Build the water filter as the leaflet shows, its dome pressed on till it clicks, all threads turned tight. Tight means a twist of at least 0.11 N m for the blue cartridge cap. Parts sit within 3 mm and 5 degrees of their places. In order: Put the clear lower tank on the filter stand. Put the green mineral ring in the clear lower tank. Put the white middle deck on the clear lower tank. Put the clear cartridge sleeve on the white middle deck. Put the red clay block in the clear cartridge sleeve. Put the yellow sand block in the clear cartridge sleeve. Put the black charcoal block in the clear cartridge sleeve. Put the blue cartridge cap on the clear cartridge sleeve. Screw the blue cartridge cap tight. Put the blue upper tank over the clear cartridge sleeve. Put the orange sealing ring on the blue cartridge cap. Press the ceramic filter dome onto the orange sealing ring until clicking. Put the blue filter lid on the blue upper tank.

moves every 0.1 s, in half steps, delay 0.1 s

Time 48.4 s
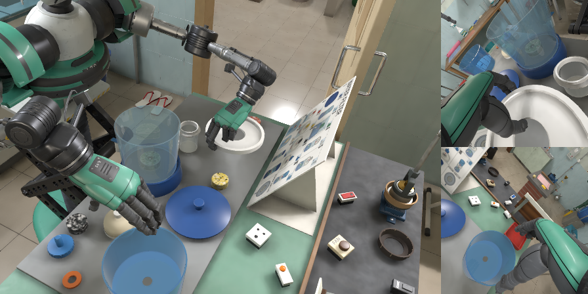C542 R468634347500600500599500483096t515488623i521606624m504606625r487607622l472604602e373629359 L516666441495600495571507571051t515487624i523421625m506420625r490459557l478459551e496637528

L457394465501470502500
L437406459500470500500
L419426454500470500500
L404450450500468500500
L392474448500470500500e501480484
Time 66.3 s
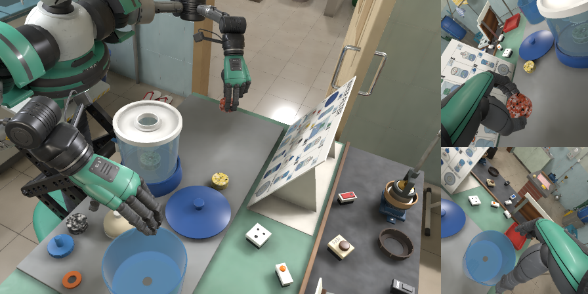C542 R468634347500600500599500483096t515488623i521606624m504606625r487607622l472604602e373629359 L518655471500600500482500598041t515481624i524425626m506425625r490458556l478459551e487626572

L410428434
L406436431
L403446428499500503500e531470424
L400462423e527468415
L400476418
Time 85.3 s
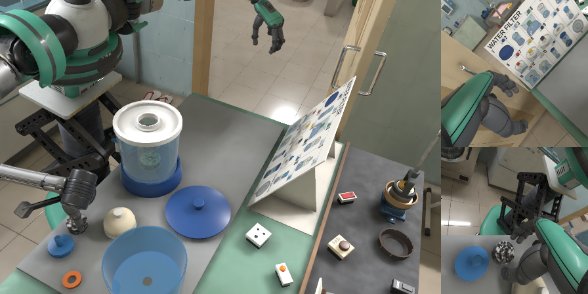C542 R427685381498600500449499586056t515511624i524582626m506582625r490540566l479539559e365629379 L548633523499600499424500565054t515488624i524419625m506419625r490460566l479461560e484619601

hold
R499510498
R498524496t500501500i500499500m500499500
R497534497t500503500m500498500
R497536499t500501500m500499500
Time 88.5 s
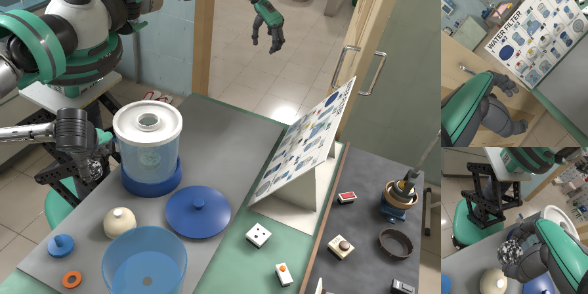C542 R439652394498600499494501600042t515518624i523575625m506575625r490542556l478541551e367626378 L548633522499600499424500564054t515488624i524419625m506419625r490460566l479461560e484619601

R570428576502554499500
R573446587501554497500
R574470598501548497500
R572492603504540498500
R557510590504526498500
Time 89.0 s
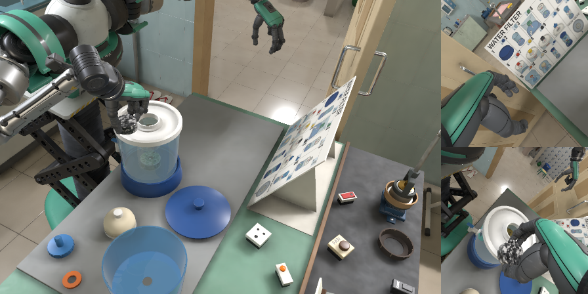C542 R458635415498600498542503591042t515518624i523575625m506575625r490542556l478541551e385633377 L548633522500600499424500564054t515488624i524419625m506419625r490460566l479461560e484619601

R539520566501514497500
R521518536
Rt500515498i500493499r500501500
R499502503
hold
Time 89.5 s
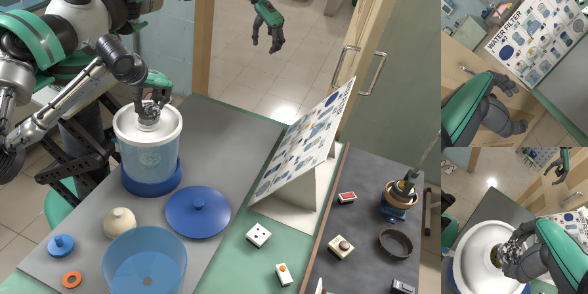C542 R467638429498600499554502584042t515518624i524575625m506575625r490542556l478541551e396636378 L548633522499600499424500564054t515488624i524419625m506419625r490460566l479461560e484619601

R500500500
R503496501500500496500
R503490501498500492500
R503486503498500486500
R504484505498500481500
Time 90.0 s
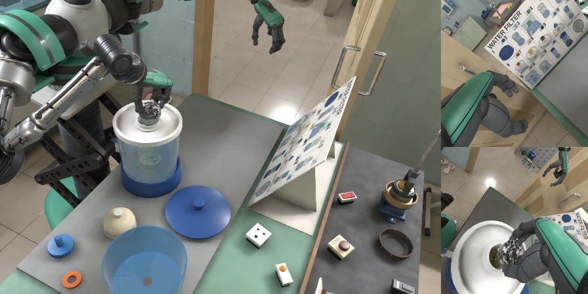C542 R467638430501600498554501584042t515518625i524575625m506575625r490543556l478541551e395636378 L548633522499600499424500564054t515488624i524419625m506419625r490460566l479461560e484619601

R503484503497500484500e485492496
R503486503499500487500
R503490501
hold
hold
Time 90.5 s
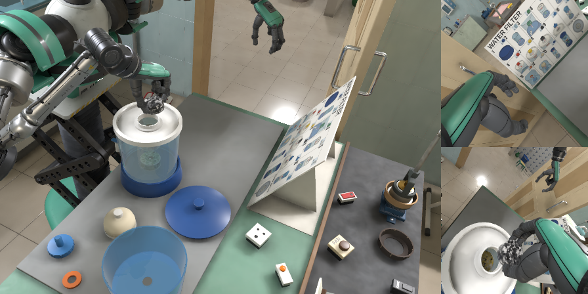C542 R469634430514599497554495584042t515518625i524575625m506575625r490543556l478541551e392635378 L548633523499600499424500564054t515488624i524419625m506419625r490460566l479461560e484619601

hold
R501504502499500498500
R501508502
R503510501499500498500
R503510501498500496500
R503510501
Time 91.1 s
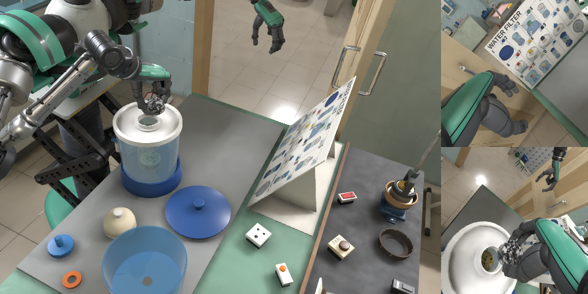C542 R469636430515599497554495584042t515518625i524575625m506575625r490543556l478541551e391636378 L548633522499600499424500564054t515488624i524419625m506419625r490460566l479461560e484619601

R503510501499500498500
R501508502499500498500
R501504502
hold
hold
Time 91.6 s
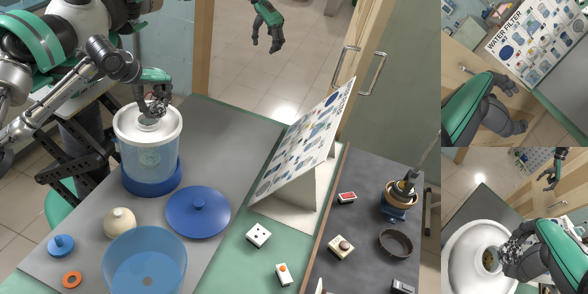C542 R470638431517598496553495584042t515518625i524575625m506575625r490543556l478541551e390636378 L548633522499600499424500564054t515488624i524419625m506419625r490460566l479461560e484619601

R495500498501500506500
R489500496502500514500
R487500495504500518500
R487502495505500520500
R488506497504500518500
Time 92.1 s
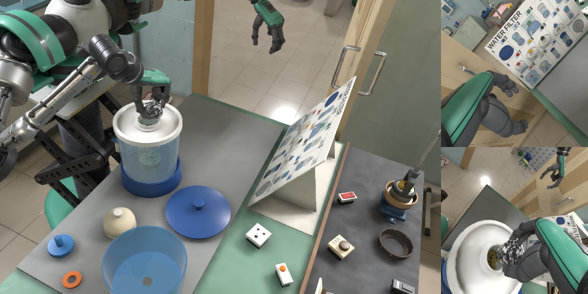C542 R467638430506600498554499584042t515518625i524575625m506575625r490543556l478541551e392636378 L548633522499600499424500564054t515488624i524419625m506419625r490460566l479461560e484619601

R489506496502500514500
R493502499502500508500
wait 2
R500500500
hold
R500504500
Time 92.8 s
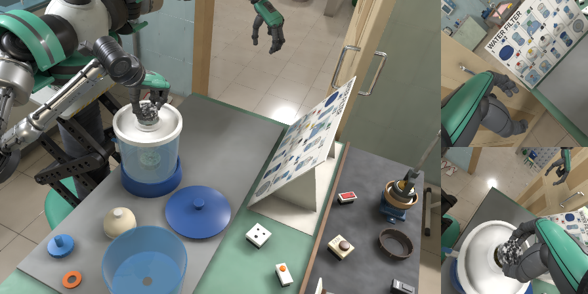C542 R465639430498600500554502584042t515518625i524575625m506575625r490543556l478541551e393636378 L548633522499600499424500564054t515488624i524419625m506419625r490460566l479461560e484619601

R500508500
R497510499
R497512499
R500512500
R500510500t502515497i499493499
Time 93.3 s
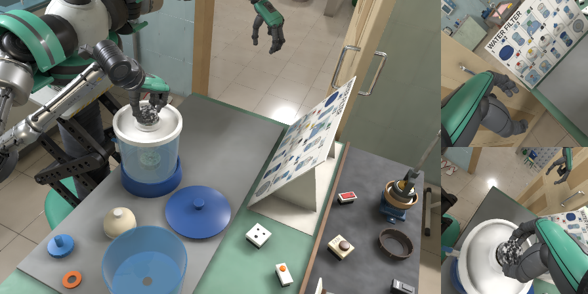C542 R465642429498600500554502584042t515518625i524575625m506575625r490543556l478541551e392637378 L548633522499600499424500564054t515488624i524419625m506419625r490460566l479461560e484619601

R498510501
R498510501
hold
hold
R500500500
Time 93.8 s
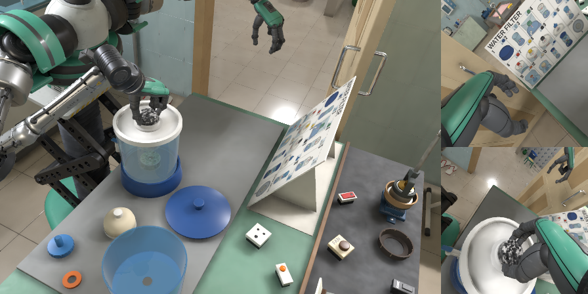C542 R465644430498600500554501584042t516518624i524575625m506575625r490543556l478541551e390637378 L548633523499600499424500564054t515488624i524419625m506419625r490460566l479461560e484619601

hold
hold
Rt500515497i499492499m500494499
R500500500
hold
hold
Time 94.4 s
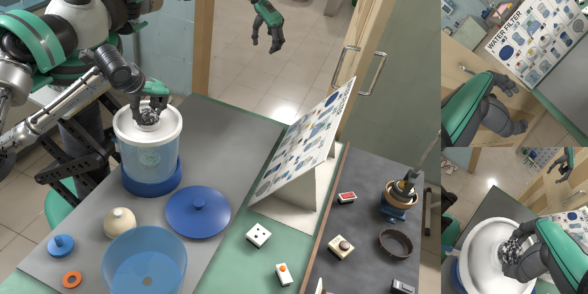C542 R465644430498600500554501584042t516518624i524575626m506575625r490543556l478541551e391637378 L548633522499600499424500564054t515488624i524419625m506419625r490460566l479461560e484619601

R500498500
Rt500507499i499496499m500497499
Rt500499500i500499500m500499500
Ri500501500m500501500
Rt500499500i500502500m500502500
Rt500499500i500503500m500503500
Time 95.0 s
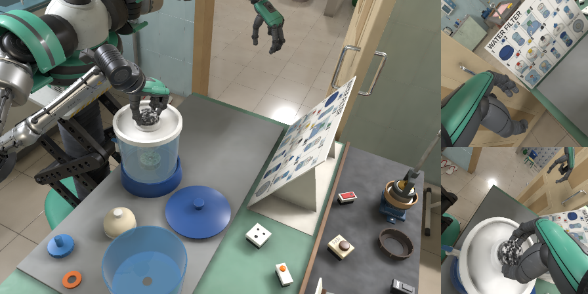C542 R465644430498600500554502584045t515516624i524576626m506575625r490543556l478541551e391637378 L548633522499600499424500564054t515488624i524419625m506419625r490460566l479461560e484619601

Rt500498500i500503500m500503500
Rt500496500i500504500m500504500r500500503l500499503
Rt500497500r500499504
Rr500497505l501498506
Rr500498505l501499504
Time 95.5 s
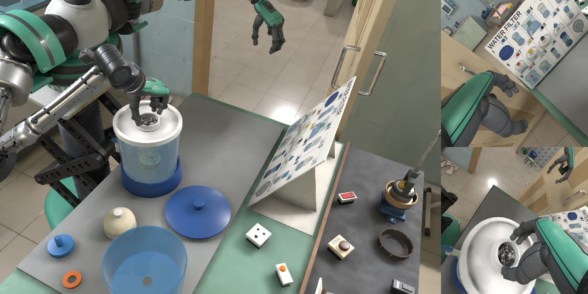C542 R465644430498600500554502584053t515513624i524581626m506581625r490542559l478541553e391637378 L548633522499600499424500564054t515488624i524419625m506419625r490460566l479461560e484619601

R497490495t500495500i500505500m500505500r500500504l500500503
R495470485r500501503l500500502
R489460457r500500502
R477462416r500500502l501500501
R466476388500498500500l501500501
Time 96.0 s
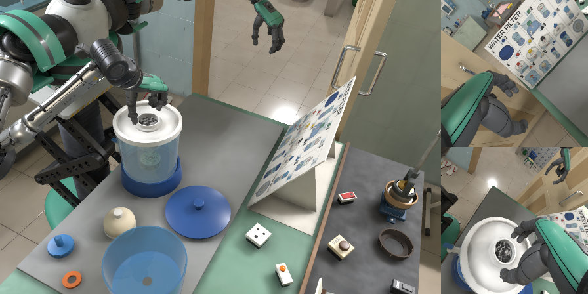C542 R464638425498600500554502584062t515508624i524586626m506586625r490541564l478539558e390635378 L548633523499600499424500564054t515488624i524419625m506419625r490460566l479461560e484619601

R456500377501492502500r500500501
R449528380501480502500
R443550392498466501500e438474504
R439568407498456501500e450476506
R436580417498450501500e459476506
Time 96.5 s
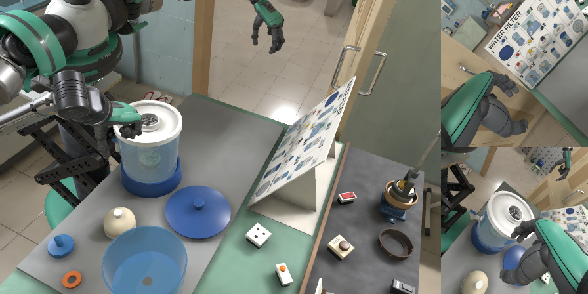C542 R452641395498600501541500591063t515508624i524586626m506586625r490541566l479539559e373629377 L548633522499600499424500564054t515488624i524419625m506419625r490460566l479461560e484619601

R431586426499448503500
R429588432499448503500
R426592435498450501500
R425594438498456501500
R431582446499468503500
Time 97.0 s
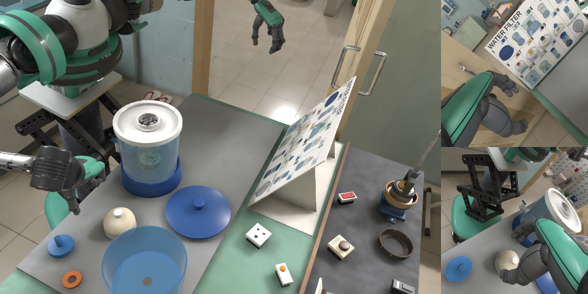C542 R434663375498600501496499600063t515508624i524586626m506586625r490541566l479539559e364622379 L548633522499600499424500564054t515488624i524419625m506419625r490460566l479461560e484619601

R443566458499484503500
R463544473
R484520490
hold
R500498500
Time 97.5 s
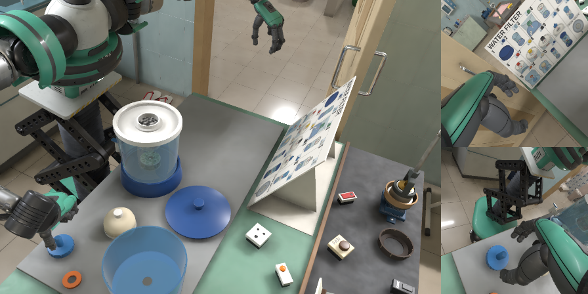C542 R421678365497600502482498598063t515508624i524586626m506586625r490541566l479539559e361616380 L548633522499600499424500564054t515488624i524419625m506419625r490460566l479461560e484619601

hold
R500512500
R499532503497498499500
R497548503
R499556503
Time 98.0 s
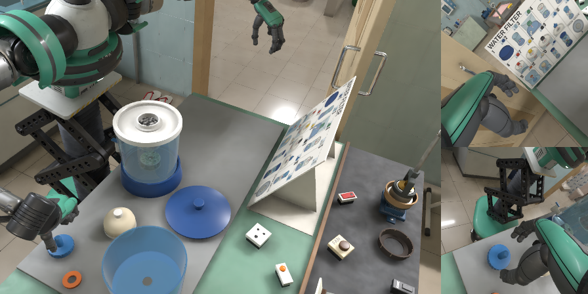C542 R421681366497600501481499598063t515508624i524586626m506586625r490541566l479539559e361617380 L548633522499600499424500564054t515488624i524419625m506419625r490460566l479461560e484619601

R500554500t500502500i500499500m500499500
R500546500t500509500i499496500m500496500r500500499l500500499
R500532500t500503500i500499500m500499500r500499500l500500501
R500514500500500500500t500499500
Ri500501500r500500501l500500501
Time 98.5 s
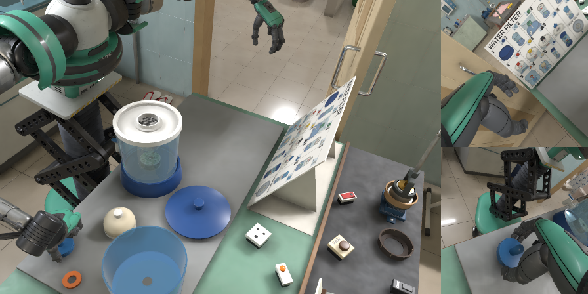C542 R421693366497600500481499598055t515513624i523583626m506583625r490540565l479539559e362623379 L548633522499600499424500564054t515488624i524419625m506419625r490460566l479461560e484619601

hold
Rt500505500i500495500m500494500
Rt500505500i500490500m500490500
Rt500505500i500495500m500495500
Rt500501500i500500499m501500500
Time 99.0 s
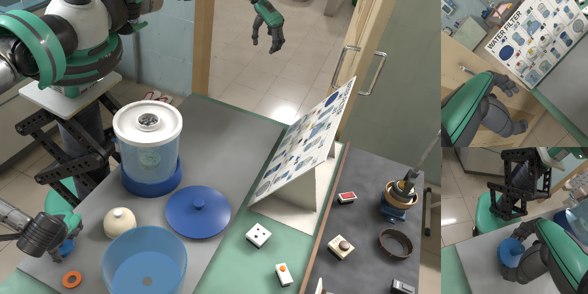C542 R421694366497600500481499598052t515512625i524579626m506579626r490540566l478539560e362624379 L548633522499600499424500564054t515488624i524419625m506419625r490460566l479461560e484619601

Rt501513499i500497500m500497499r500500498l500500499
Rt501524496i499491499m500491498r500500497l501500497
Rt502530493i499486498m499486496r500500497
Rt502528494i498485498r500500497l501501497
Rt502529493i498483497m500484495r500500497
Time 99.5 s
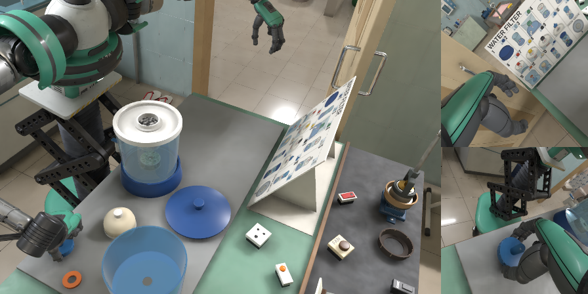C542 R421694366497600500481499598049t515516624i524580625m506579625r490540563l479539557e362623379 L548633522499600499424500564054t515488624i524419625m506419625r490460566l479461560e484619601

Rm500484496r500500497l500500498
Rr500500497l500500498
hold
Rr500501497l500501498
R503488501
R509466505
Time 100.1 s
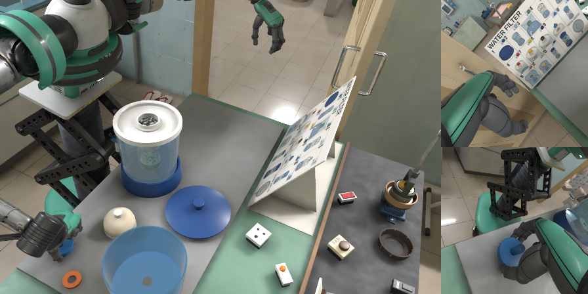C542 R421694366497600500481499598049t515515624i524579625m506579625r490540559l479540554e362623379 L548633522499600499424500564054t515488624i524419625m506419625r490460566l479461560e484619601

R523442516r500501498l500501498
R542420534500502500500
R551406549500506500500
R546398562500510500500r499502499
R540396572500514500500
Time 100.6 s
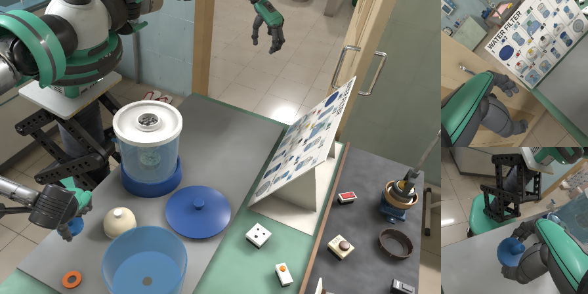C542 R429677372497600500483500598049t515515624i524579625m506578625r490542556l478542551e363623379 L548633522499600499424500564054t515488624i524419625m506419625r490460566l479461560e484619601

R533396577500518500500
R529400581502520499500
R529404586502520499500
R533410591502520499500
R538416592502520499500
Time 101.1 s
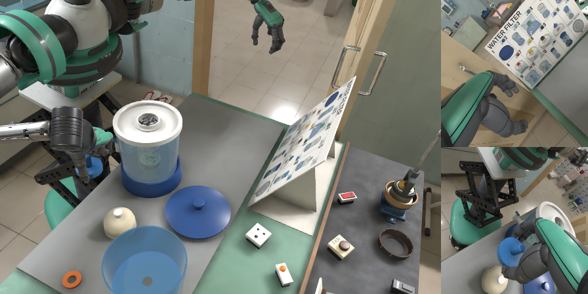C542 R438650393497600499498501600049t515515624i524579625m506578625r490543556l478542551e366624378 L548633522499600499424500564054t515488624i524419625m506419625r490460566l479461560e484619601

R548428599503518501500
R560444602503516501500
R572468599502512499500
R580500588
R573526568
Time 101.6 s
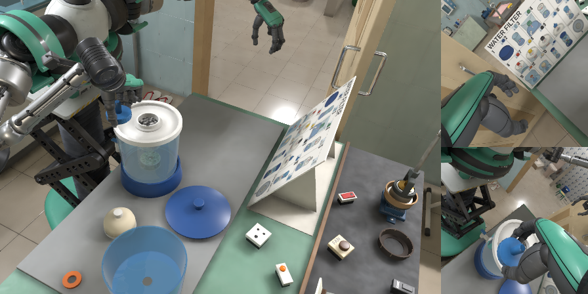C542 R453633419497600498513502599049t515515624i524579625m506578625r490543556l478542551e392635378 L548633522499600499424500564054t515488624i524419625m506419625r490460566l479461560e484619601

R554542541
R531538519502502499500
R511522506
hold
hold
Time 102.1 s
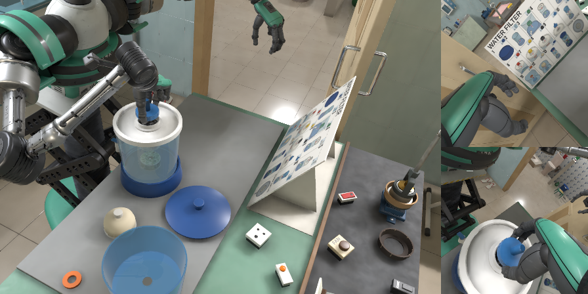C542 R465641430497600498514502599049t515515624i524579625m506578625r490543556l478542551e404639381 L548633522499600499424500565054t515488624i524419625m506419625r490460566l479461560e484619601

hold
R501502497
R501506497e495496498
R501510497
R500510500
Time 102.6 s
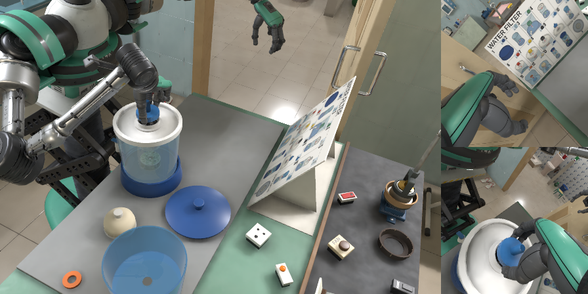C542 R465642429497600499514502599049t515515624i524579625m506578625r490543556l478542551e404639381 L548633522499600499424500564054t515488624i524419625m506419625r490460566l479461560e484619601

R500512500
hold
R500500500
hold
hold
R500500500
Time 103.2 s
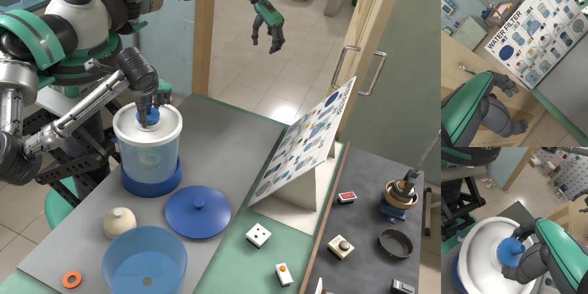C542 R465643429497600499514502599049t515515624i524579625m506578625r490543556l478542551e403640381 L548633522499600499424500564054t515488624i524419625m506419625r490460566l479461560e484619601

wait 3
R500502500500528500500
R499504498498570501500
R497506499497596499500
R497506499499602498500
R497508499499604498500
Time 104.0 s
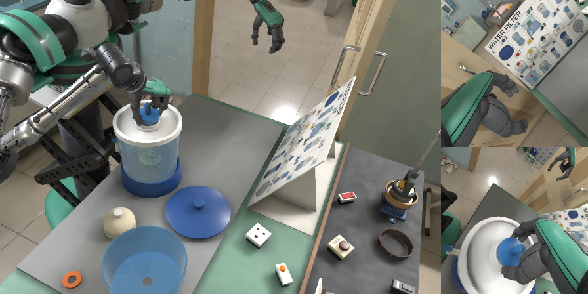C542 R465644429497600498562504578049t515515624i524579625m506578625r490543556l478542551e392637378 L548633523499600499424500564054t515488624i524419625m506419625r490460566l479461560e484619601

R497508499499604498500
R498510501500604500500
R500510500500602500500
R502508499500574500500
R502508499500534500500
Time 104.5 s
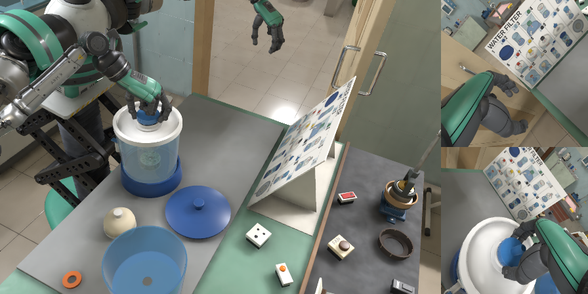C542 R465644429497600499600503496049t514514624i524579625m506578625r490543556l478542551e386631377 L548633523500600499424500564054t515488624i524419625m506419625r490460566l479461560e484619601

hold
Ri499486498m500487497
hold
R502508499
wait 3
R502504499t502520497i499490499m500491498 L491490491t500504500i500496500m500496500
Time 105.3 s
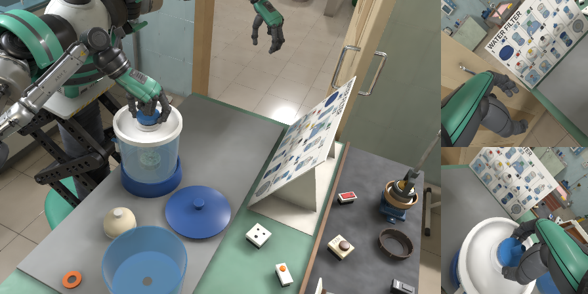C542 R465644429497600499599503488049t514514624i524579625m506578625r490543556l478542551e389632377 L548633523500600499424500564054t515488624i524419625m506419625r490460566l479461560e484619601

R502500499t500505500i500498500m500498500 L479480479t500505500i500494500m500495500
R502498499t500499500i500501500m500501500 L461478458
Rt500499500i500502500m500502500 L445480437i500498500
Rt500499500i500502500m500502500 L434482423
Rt500499500i500503500m500503500 L428486416
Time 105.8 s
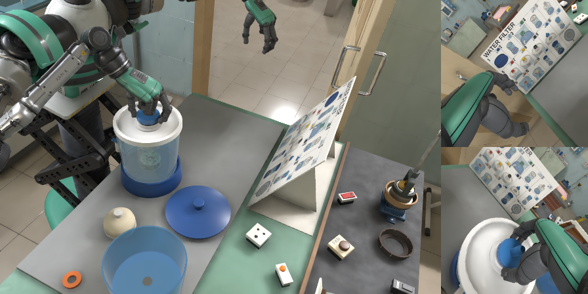C542 R466644429497600499599503488054t514511624i524580625m506579625r490543556l478542551e390632377 L538628512500600499424500564063t515492624i524414625m506414625r490460566l479461560e487618598

Rt500494500i500507500m500506500r500499502l500499501 L428490414
R500496500t500494500i500506500m500506500r501496503l500500503 L429492414e538488443
R500470500t500497500r500499505l500499503 L429492414
R500442500r500499504l501498506 L428490416
R499428498t501501500m501501500r500500506 L428494416500492500500
